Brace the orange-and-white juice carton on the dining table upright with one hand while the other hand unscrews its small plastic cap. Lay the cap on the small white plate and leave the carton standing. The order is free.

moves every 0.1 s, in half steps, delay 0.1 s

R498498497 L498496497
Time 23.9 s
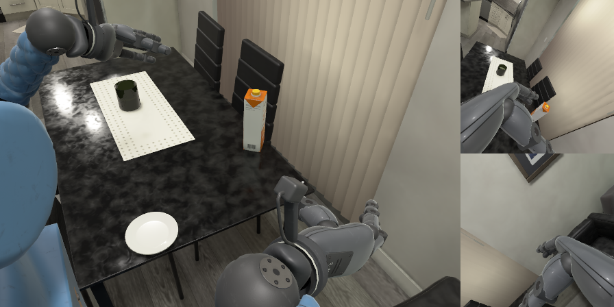C539 R531590332505533594596526486096t517487622i529606624m506607625r482607621e543587228 L461574428589539523535474410096t517513622i529394624m506393625r482393621e374600416

hold
Lr501511502
Lr504542495
Lr505563468
Lr504551450
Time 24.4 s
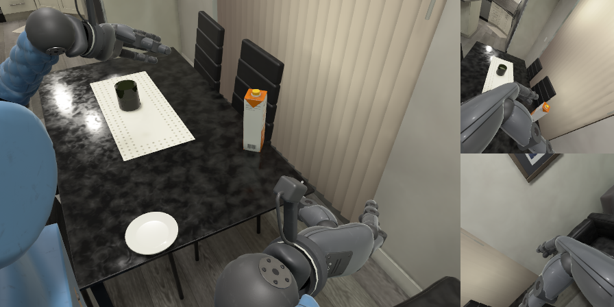C539 R531590332505533594596526486096t517487622i529606624m506607625r482607621e543587228 L461574428589539523535474410096t517513622i529394624m506393625r486438613e374600416

Lr501523457
hold
Lr500501493
Lr500499495
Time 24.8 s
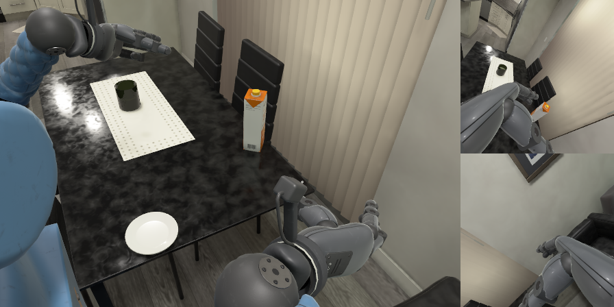C539 R531590332505533594596526486096t517487622i529606624m506607625r482607621e543587228 L461574428589539523535474410096t517513622i529394623m506393625r487461571e374600416

R500500497 L500500497
R500508497e502522503 L500508497e507512503
R500520497e507538507 L500520497e511528505
R500530497e509548509 L500528497e513538505
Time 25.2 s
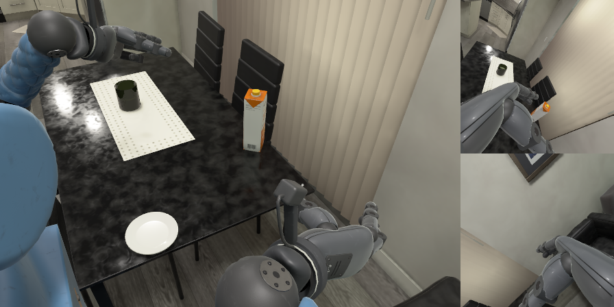C539 R531593332505533594595526486096t517487622i529606624m506607625r482607621e544591229 L461576428589539523535474410096t517513622i529394624m506393625r487460567e375603417

R502536499e510552510 L500536497e513546505
R499542498e510556510 L499542498e516556506
R498550497e511562509 L499550498e519564506
R499546498e512558511 L500546497e519558506
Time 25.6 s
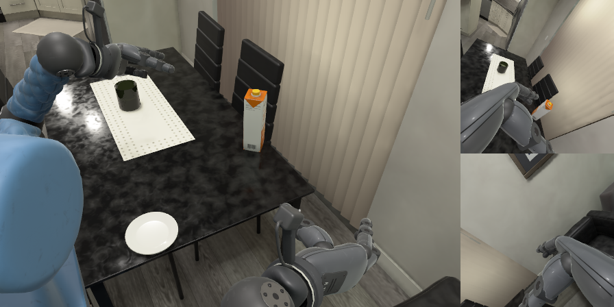C539 R531603332505533594595526486096t517487622i529606624m506607625r482607621e546603231 L461587428589539523535474410096t517513622i529394624m506393625r487460567e379616418

R500544497e512554511 L499542496500500500500e519554506
R498540497e512550511 L498540497e517550507
R498542497501500502500e512552511 L498542497e519554506
R499544498e514552512 L500542497e519554506
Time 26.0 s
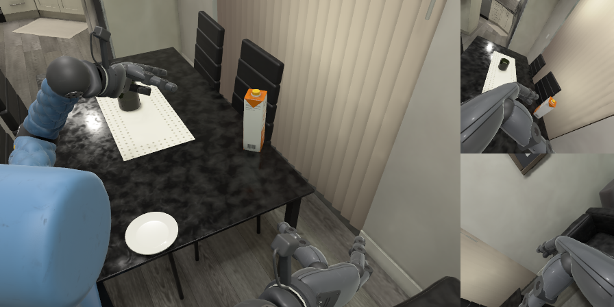C539 R532613332505532594595527486096t517487622i529606624m506607625r482607621e549614233 L461597428589539523535474410096t517513622i529394623m506393625r487460567e383629419

R500542497e514552512 L500542497e519552506
R500540497e514552512 L498540497e517550507
R498540497e515550514 L498540497e516548506
R498542497e513548515 L502542499500500503500e513546505
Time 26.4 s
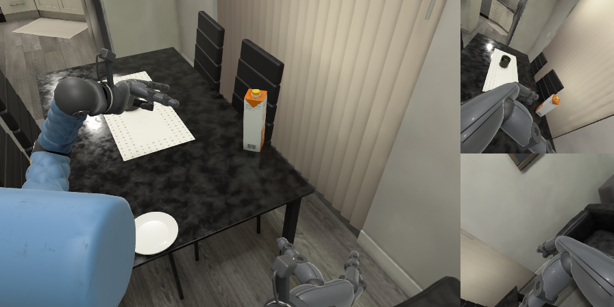C539 R532623332505532594595527486096t517487622i529606624m506607625r482607621e552626236 L462607428589539523535473410096t517513622i529394624m506393625r487460567e387641421

R498538497e513546515 L506542501e512540506
R499538498e515546514 L512550504500500503500e511542505
R499540498e515548514 L518554505498500504500e512542506
R504544499498500501500e514550512 L519554506496500505500e512542506
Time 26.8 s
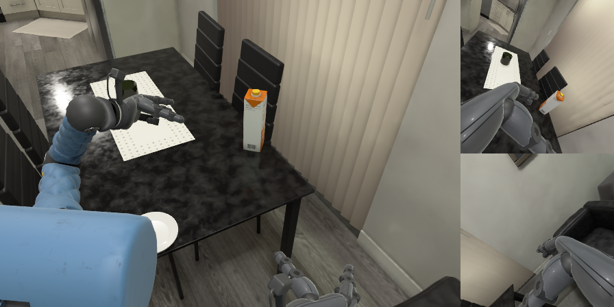C539 R532632332505533594595527486096t517487622i529606624m506607625r482607621e555636240 L464618430588541523536473410096t517513622i529394624m506393625r487460567e389651422

R507546500e514550510 L516550506498500504500e512540506
R511554505498500504500e515556507 L516554506499500506500e512542506
R513554505497500507500e515556507 L516550506499500506500e512538506
R515554504e515556504 L516550506496500505500e512538506
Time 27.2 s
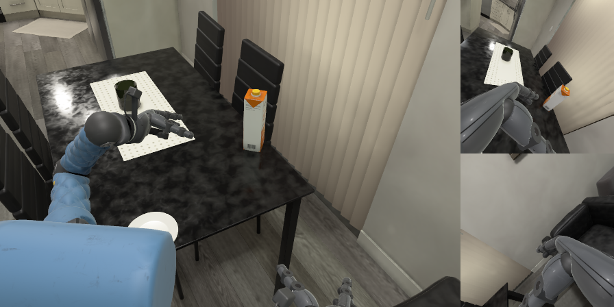C539 R534644334504534594594530485096t517487622i529606624m506607625r482607621e558647242 L468631432586545522537473411096t517513622i529394623m506393625r487460567e392660423

R515552504498500504500e516554506 L516548506498500504500e512536506
R511544505498500504500e515550511 L513540505498500504500e511532509
R507530503e512538511 L508526501e509520509
R502514499e507520503 L503512500
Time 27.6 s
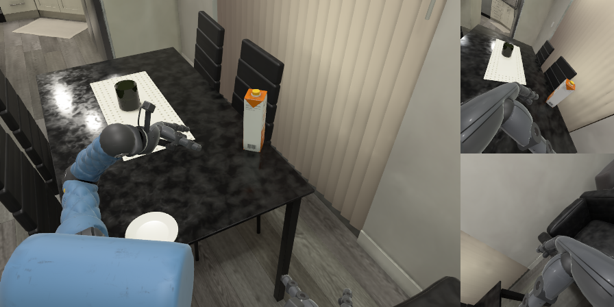C539 R537654335503536593594532485096t517487622i529606624m506607625r482607621e561657245 L471640433585548521538472411096t517513622i529394624m506393625r487460567e394667425

L499502498501500502500
L498498497
R500500497498500501500
hold
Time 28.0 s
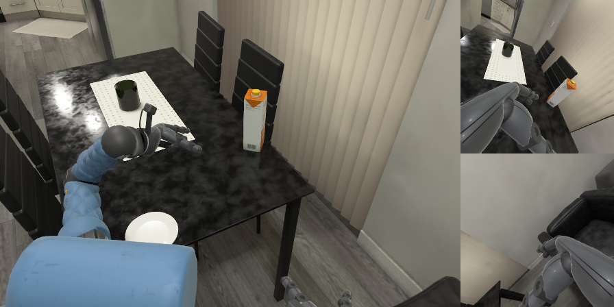C539 R537655335503536593594532485096t517487622i529606624m506607625r482607621e561657245 L471640433585548521538473411096t517513622i529394624m506393625r487460567e394667425

hold
R494500509503496500500e502494496 L504500509500504500500t500497501i500501500m500501500
R487500524504490499500e500486497 L508500526503508500500t500490503i500505502m500505501r500500498e491514494
R481502540507484495500e500498507 L517502549506512501500t500496501i500502500m500503500r500500499e489522491
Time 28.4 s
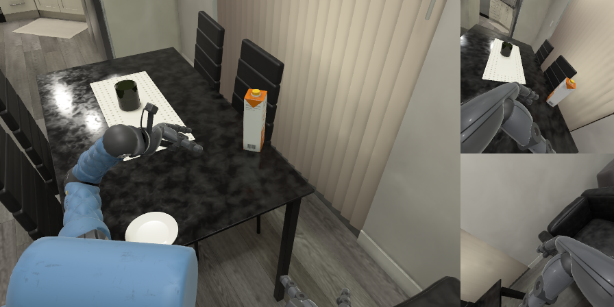C539 R536655338500535594594532488096t517487622i529606623m506607625r482607621e562655245 L473641436585549519535474410096t517510623i529396624m506395625r487460566e394669425

R473502553508478494500e498514518 L523504564506516501500t500502500i500499500m500500499r500500501
R469506563508474494500e497524524 L529508580508518501500m500498500r500500501
R468506569511472495500e495526528 L531508586511520502500i500499500m500499500
R465506573513470494500 L530508589509522503500
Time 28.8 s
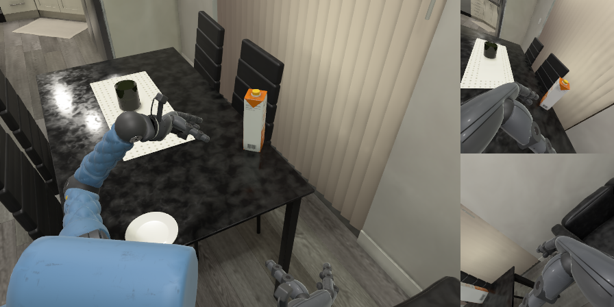C539 R529656351484529594596528508096t517487622i529606623m506607625r482607621e561658251 L479643453586550510523480405096t517511623i529395624m506395625r487460567e393675423

R467504575513470494500 L533508589508522501500
R464504574513470494500 L533506589510522500500
R464504574513470494500e486534536 L533506589510522500500
R465504576511470492500e485534537 L535506588510522500500
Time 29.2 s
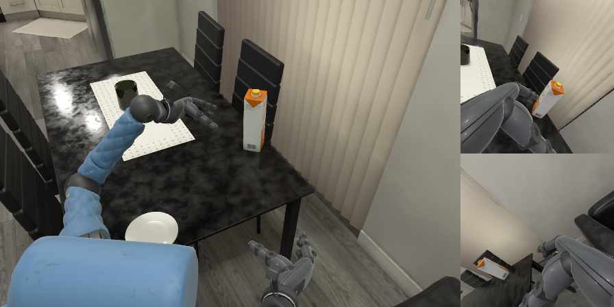C539 R521657368464522590592521532096t517487622i529606623m506607625r482607621e559665259 L486645473586551498506486401096t517511622i529396624m506395625r487460567e394671424

R467504572510470493500 L532506585508520501500
R471504564509474496500 L528504575508518501500
R475502554509478496500 L523502564508516501500
R476502549509480496500 L517500559507512500500e504380502
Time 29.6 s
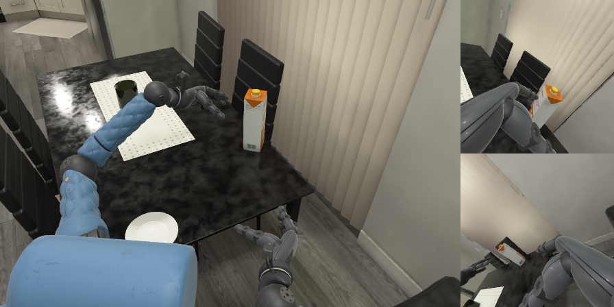C539 R514659383447518583585514551096t517487622i529606623m506607625r482607621e555668267 L493648489584553487491491401096t517511622i529396624m506395625r487460567e394654426

R478500545508482497500 L513498557507510500500e526384502
R481500543507482495500 L517500552506510501500e547412504
R481500540507484495500 L519498548506512501500
R480502538507484495500 L519498548506512501500
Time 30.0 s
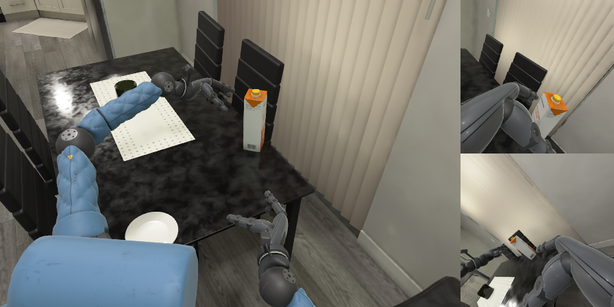C539 R509659393436516576577509563096t517487622i529606623m506607625r482607621e553668274 L496649502582555482482495402096t517511622i529396624m506395625r487460567e402635427

R480500538506484498500 L519500545506510501500
R484498536506486498500 L517500542506510501500
R484500533505488497500 L516500537504510499500
R485500528505490497500 L514500527504508499500
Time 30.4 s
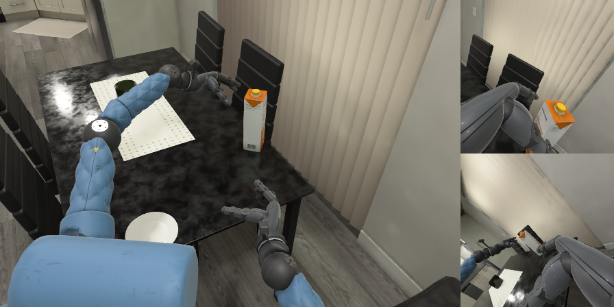C539 R505660401429514569570504572096t517487622i529606623m506607625r482607621e550666280 L501649512580555477474498404096t517511622i529396624m506395625r487460567e421633430

R488498521503492498500 L510502518504506499500
R492496510502494499500 L505500507
R497498502 L500500497
hold
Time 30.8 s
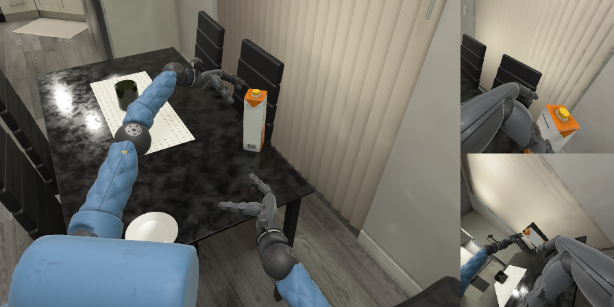C539 R503660405426514565566503575096t517487622i529606623m506607625r482607621e548663283 L503651515579556476471500404096t517511622i529396624m506395625r487460567e434637430

hold
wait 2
R499496496
R498494494
hold
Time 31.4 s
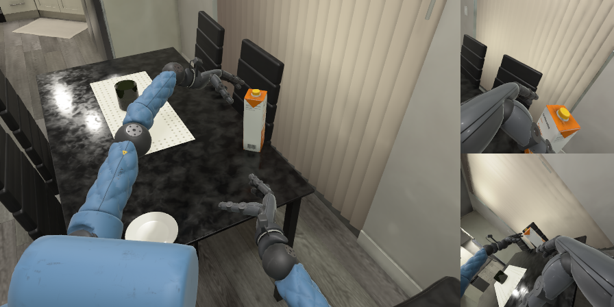C539 R503660405426514566566503575096t517487622i529606623m506607625r482607621e548663283 L502650515580556476471500404096t517511622i529396624m506395625r487460567e434637430

hold
L499498491t500501500
L507500493500498500500t500497501i500505501m500505500
L517506493500494500500t500496501
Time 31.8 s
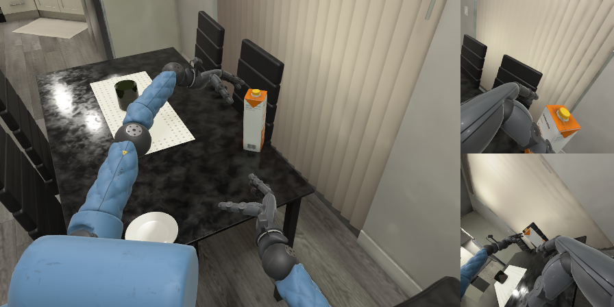C539 R503660404426514566566503575096t517487622i529606623m506607625r482607621e548663283 L503651515580556476471500404096t517512622i529396624m506395625r487460567e434637430

L534516489500492500500t500494501i499506500m500505500
L544524486500492500500t500495501i500504500m500505500e494512499
Re500494503 L550528485501494502500t500494500i500504500m500505500e514520502
L549530483t500495500i500504500m500505500
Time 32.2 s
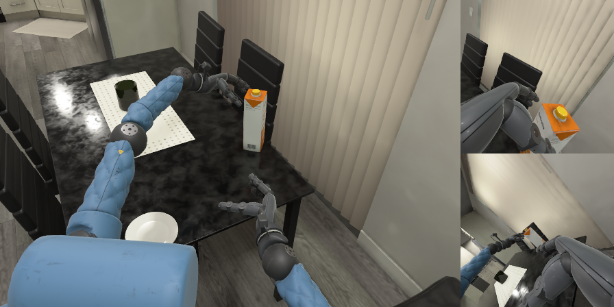C539 R503660404426514566566503575096t517487622i529606623m506607625r482607621e549663283 L511656514580556480476499403086t517505624i528404625m506402625r487460567e432638431

L535520483t500496500i500504500m500505500
L521514488t500496500i500504500m500505500
L510504490t500495500i500504500m500505500
Li500504500m500505500
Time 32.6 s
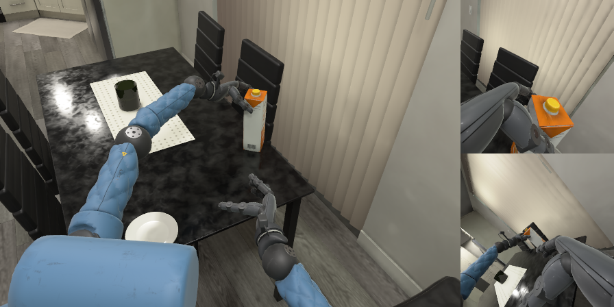C539 R503660404426514566566503575096t517487622i529606623m506607625r482607621e549663283 L518661513580556481477500403074t517499624i528409625m506409625r487460567e434640431

Lt500496500i500504500m500505500
Lt500496500i500504500m500505500
Lt500501500i500504500m500505500
Lt500501500i500504500m500499500
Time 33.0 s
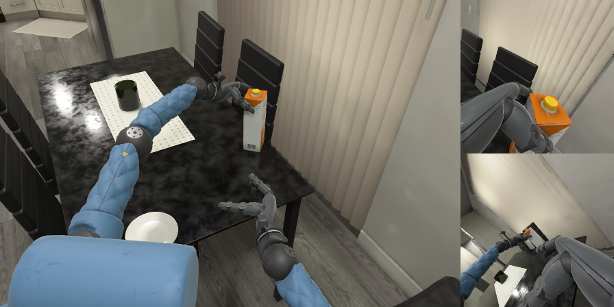C539 R503660404426514566566503575096t517487622i529606623m506607625r482607621e549663283 L518660513580556481477500403066t517496624i527414625m506414625r487460567e434639431

Li500504500m500499500
Li500504500
Lt500492501i500503500m500505500
L498496494t501475499i499510499m500512498r500500497
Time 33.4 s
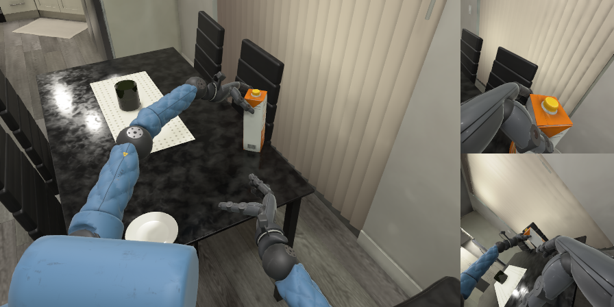C539 R503660404426514566566503575096t517487622i529606623m506607625r482607621e549663283 L518660513580556481477500403066t517498624i527417625m506413625r487460567e434639431

Lt502460494i499518498m500519496
Lt503457492i498521497m500520495r500500497
Lt503457490i498523496m500521494r500500497
Lm500522495r500500497
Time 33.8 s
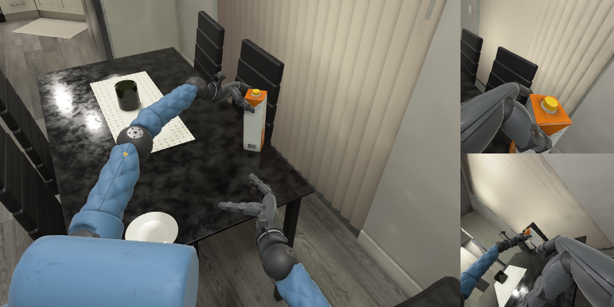C539 R503660404426514566566503575096t517487622i529606623m506607625r482607621e549663283 L518660513580556481477500403059t517493624i527418625m506417624r487460563e434640431

Lr500500497
Lr500500497
L497494492
L496492491r500499497
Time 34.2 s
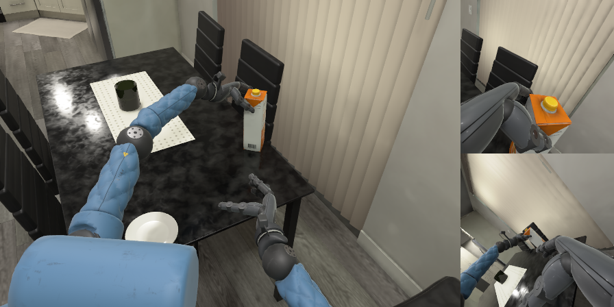C539 R503660404426514566566503575096t517487622i529606623m506607625r482607621e549663283 L518660513580556481477500403058t516492624i527418625m506417624r487459560e434639431

L495492489
hold
Lt505458491r500499499
hold
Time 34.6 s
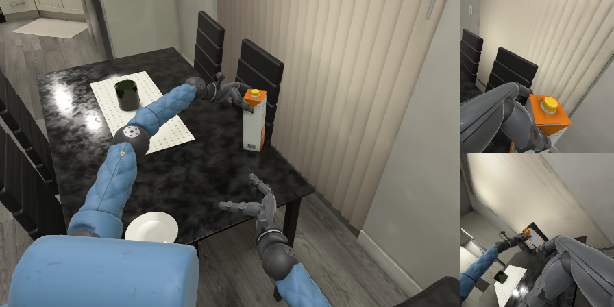C539 R503660404426514566566503575096t517487622i529606623m506607625r482607621e549663283 L518660512580556481477500403058t515492624i527418625m506417625r487458557e432639431

hold
L498484494
L498470494
L492462479500502500500
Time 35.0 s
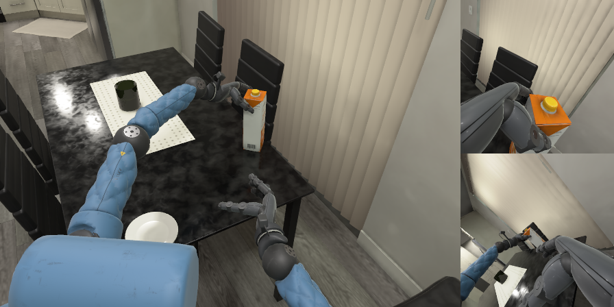C539 R503660404426514566566503575096t517487622i529606623m506607625r482607621e549663283 L518659512580556481477500403058t516492624i527418625m506417625r486458557e433638430

L482464457500508500500
L469472439500512500500
L467484425499514498500
L467494418499514498500
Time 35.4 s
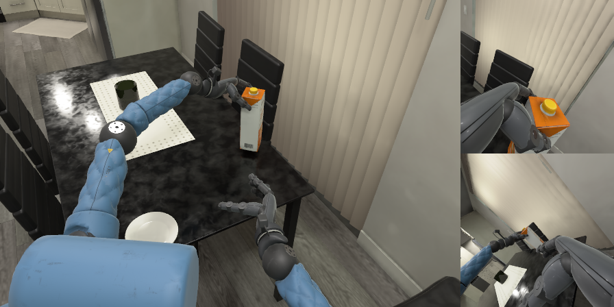C539 R503660404426514565566503575096t517487622i529606623m506607625r482607621e549663283 L514653503579556476471500404058t515492624i527418625m506417625r486458557e417635430

L466496416500516500500t507458490r500499500
L466494416500516500500
L464494418500516500500
L466496419500518500500
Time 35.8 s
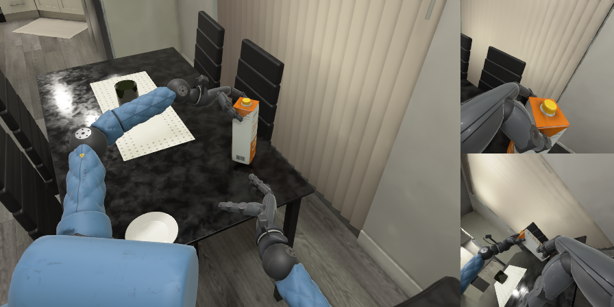C539 R503660404426514566566503575096t517487622i529606623m506607625r482607621e549663283 L507653485576556468461500408058t517492624i527418625m506418625r486457557e400643428

L466496419500518500500
L466494419500516500500
L466494419498516501500
L466494419498518501500
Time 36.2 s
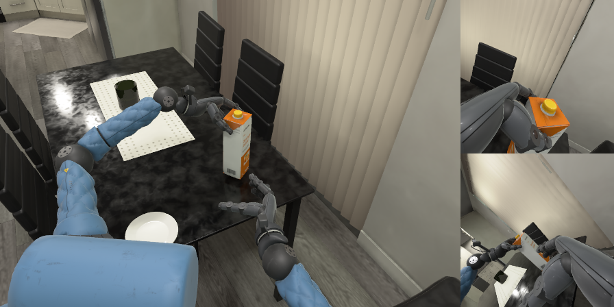C539 R503660404426514565566503575096t517487622i529606623m506607625r482607621e549663283 L500653468572556459451500413058t517492624i527418625m506418625r486457557e391656425

L466496419500518500500
L466496419500516500500
L466496419498516501500
L464496420498518501500e483534483
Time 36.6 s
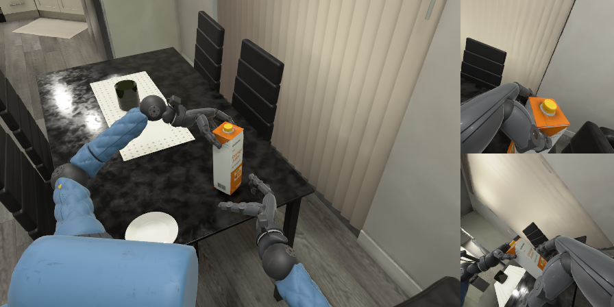C539 R503660404426514565566503575096t517487622i529606623m506607625r482607621e549663283 L493653451567556451441500419058t517492624i527418625m506418625r486457557e386669421

L467496421500518500500e483530483
L467496421500518500500e486530483
L467496421498516501500e489530484
L471502430498514501500
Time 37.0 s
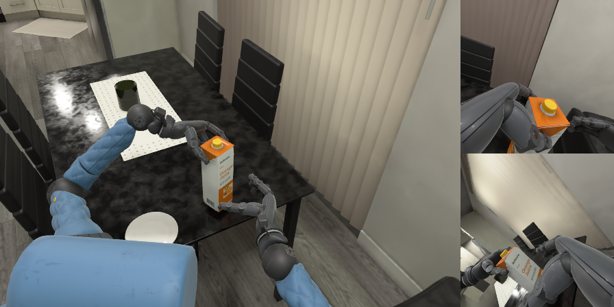C539 R503660404426514566566503575096t517487622i529606623m506607625r482607621e549663283 L486653434560556443431500427058t517492624i527418625m506418625r486457557e383676417

L478516447500512500500
L485524469500508500500
L494520487
L498512497
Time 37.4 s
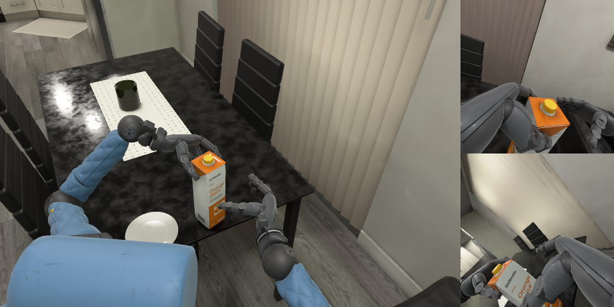C539 R503660404426514566566503575096t517487622i529606623m506607625r482607621e548663283 L482658424556556439427500432058t517492624i527418625m506418625r486457557e381682413

hold
hold
hold
L497496492t502470496i499516498m500514497
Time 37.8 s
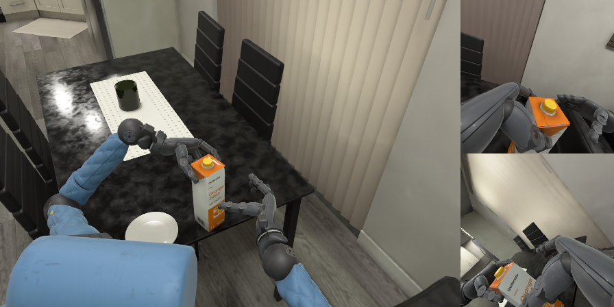C539 R503660404426514566566503575096t517487622i529606623m506607625r482607621e548663283 L481659424556556439427500432058t518492624i527418625m506418625r486457557e381683413

L496492491t501491500i500505500m500504500
L497490492t500501500i500499500m500499500
R498496497 L497492495t501501500i500498500m500499500
Lt501500500i500498500m500499500
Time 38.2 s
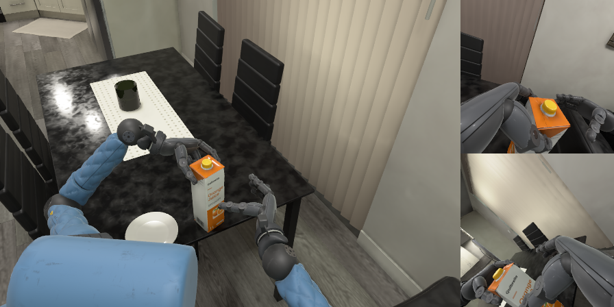C539 R503660404426514566566503575096t517487622i529606623m506607625r482607621e548663283 L481658423556556439427500432063t516496624i527416625m506416625r486457557e381683413

Lt501500500i500498500m500498500
Lt501504500i501495500m500495500r500501502
L499494498t501508499i501489500m500488499r500502506
L495488503t500512499i501488500m500485499r500503507
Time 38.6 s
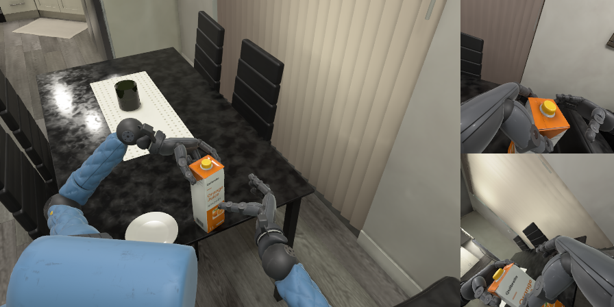C539 R503660404426514566566503575096t517487622i529606623m506607625r482607621e548663283 L481658423556556439427500432071t517499624i527412625m506412625r486457558e381683413

L490478507i501491500r500502506
L483462514t500504500i501495500m500495500r500501504
L478448520t500500501r500500503
L478434520i500499500
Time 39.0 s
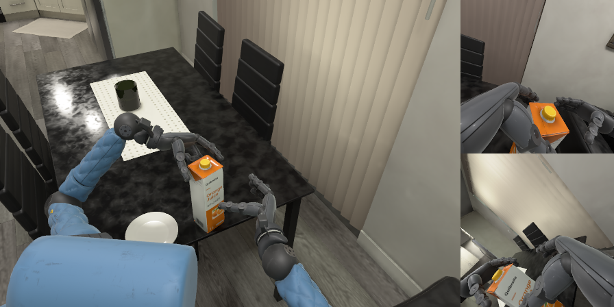C539 R503660404426514566566503575096t517487622i529606623m506607625r482607621e548663283 L478652426556556439427500432093t517509623i528400625m506399624r487460565e382679415

L480430517
L485442513
L489460508t500499500
L494480502
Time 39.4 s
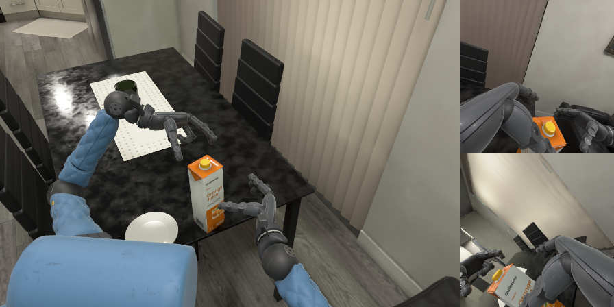C539 R503660404426514566566503575096t517487622i529606623m506607625r482607621e548663283 L474640430556556439427500432093t517508623i529399625m506399624r487460566e384672419

hold
hold
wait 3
L500498500
hold
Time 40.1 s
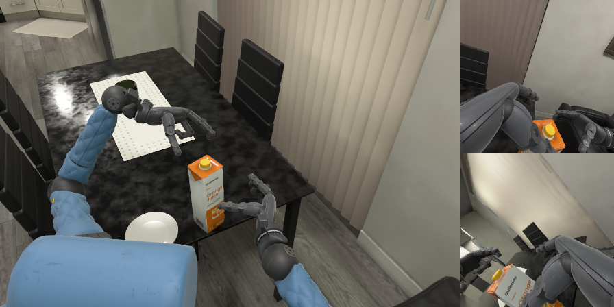C539 R503660404426514566566503575096t517487622i529606623m506607625r482607621e548663283 L474638431556556439427500432092t517507623i529399625m506399624r487460566e384672419

hold
hold
R491498501t500501500r500496500 L501496494503504500500t500493500i500505500m500506500
R483502507t500512503i500494502m500496501 L503496493507506503500t500487500i499511500m500511500
R475504513t500501501i500498501m500498500r500499500 L504496492513510505500t500488500i499511500m500512500
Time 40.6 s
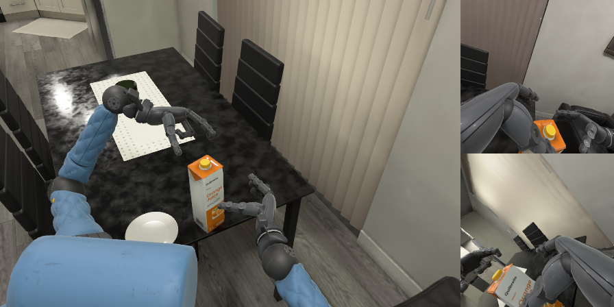C539 R502660405426514565566503575096t517488622i529606624m506607625r482604621e547664284 L474638430555557439425500433084t517503624i528403625m506402624r487460567e385671420

R470504516t500500501i500498501m500497500r500499500 L506496491520516508500t499488500i499510500m500512500
R463504521500502500500 L506496488525518507500t499487500i499511500m500512500
R458504527r500499500 L508496487526520509500t500487500i499510500m500512500
R453504530 L508496487526520509500t500496500i499510500m500507500
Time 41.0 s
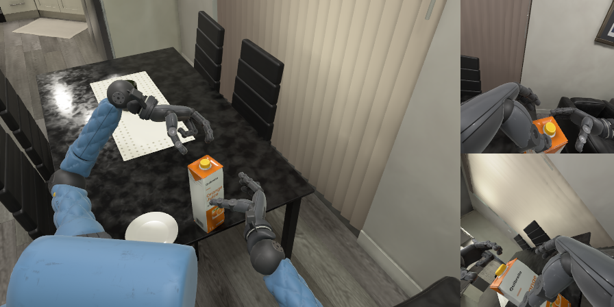C539 R495662410426514566567503574096t517490623i529603625m506604625r482603621e542667290 L476639429545569443418506443053t516487624i527417625m506418625r487460567e387665422

R455502534 L508496487526520509500t500498500i500505500m500505500
R457500533 L510496486526520509500t500498500i500504500m500503500
R460498530 L510496486526520509500
R467498526 L510496486526520509500t500497499i500504499m500502499
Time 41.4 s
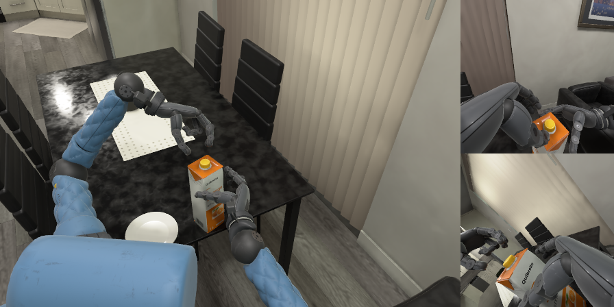C539 R485663418426514566567503574096t517491623i529603625m506603625r482603621e534669299 L477639427531582452410509458041t517482624i526425625m506425625r487460567e389657424

R474496518 L508496487526520509500t501489498i499507498m500506498r500500498
R480496514e481494518 L507498485526520509500t500499500i500500499m500501500r500500501
R484496511e483494514 L509498484526520509500t500502501i500497501m500499501r500500501
R487498509e485496513 L509498484526520509500r500500501
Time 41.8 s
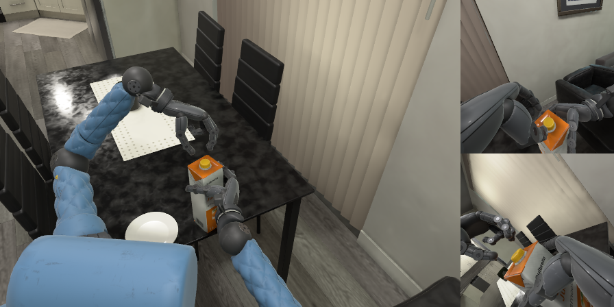C539 R480663422426514566567503574096t517491623i529603625m506603625r482603621e529668303 L479640425518592465404509474032t517477623i526429624m506428624r487460566e392649425

R487496506e485498510 L509496484527520508500
R492498503e492498506 L509498484526520509500
Re497498502 L507498485526520509500
L507500485526520509500
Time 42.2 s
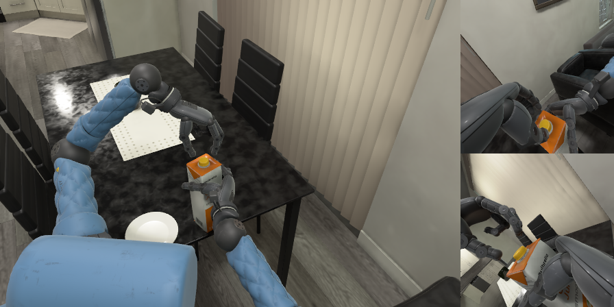C539 R478663424426514566567503574096t517491623i529603625m506603625r482603621e527668304 L481640423507598482401506491038t517480624i526426625m506426624r487460567e394642426

L507500485526518509500
L505512487520514508500
L503524491512510504500
L501528494506506501500
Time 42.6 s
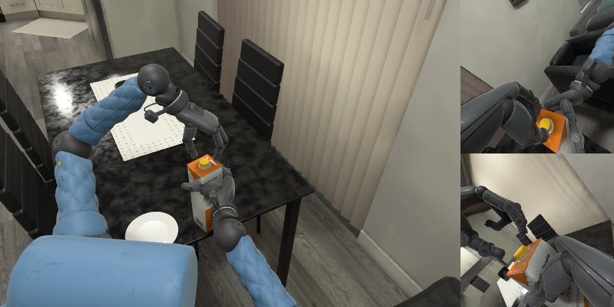C539 R478663424426514566567503574096t517490623i529603625m506603625r482603621e527668304 L482643421500600498400500504038t517480624i526426625m506426624r487460567e396640426

L500524497
L500520497
L498516497
L498508497
